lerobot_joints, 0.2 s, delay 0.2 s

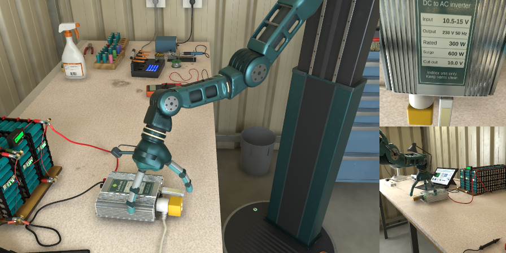R joints 12 36 54 20 -55 149, 622 -82 58, -2 2 -100, -97 -22 2, 148, tips 0 -95 145, 79 46 147, -80 46 147. Torso joints 801. Camera 1026 478 687, -58 -61 -53, -73 69 0
{"j1.pos": 12.2, "j2.pos": 35.7, "j3.pos": 53.5, "j4.pos": 20.5, "j5.pos": -55.1, "j6.pos": 148.8, "grip.pos": 100, "thumb_x.pos": 0.0, "thumb_y.pos": -95.2, "thumb_z.pos": 144.7, "index_x.pos": 79.2, "index_y.pos": 45.7, "index_z.pos": 146.8, "middle_x.pos": -79.5, "middle_y.pos": 45.9, "middle_z.pos": 146.6, "t1.pos": 800.6}

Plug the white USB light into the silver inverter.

{"j1.pos": 12.2, "j2.pos": 36.0, "j3.pos": 51.7, "j4.pos": 20.9, "j5.pos": -53.6, "j6.pos": 148.2, "grip.pos": 100, "thumb_x.pos": 0.0, "thumb_y.pos": -99.5, "thumb_z.pos": 142.7, "index_x.pos": 86.4, "index_y.pos": 49.4, "index_z.pos": 143.0, "middle_x.pos": -85.8, "middle_y.pos": 49.7, "middle_z.pos": 142.8, "t1.pos": 800.5}
